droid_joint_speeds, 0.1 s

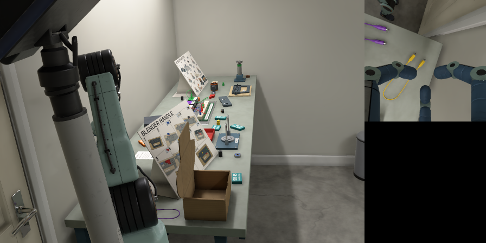R joints 66 34 84 24 75 -67, 277 -429 1057, 19 34 -92, 97 -19 13, 30, tips 0 -23 132, 20 12 133, -20 11 133. Torso joints 306. Base. Camera -327 702 1629, 22 -91 -34, -98 -20 -9

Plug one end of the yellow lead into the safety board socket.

[-0.01, 0.58, -0.49, 0.05, 0.32, -0.65, 0.79, 0.000, 0.000, 0.000, 0.000, 0.000, 0.000, 0.000, 0.000, 0.000, 0.000, 0.000, 0.000, 0.00]
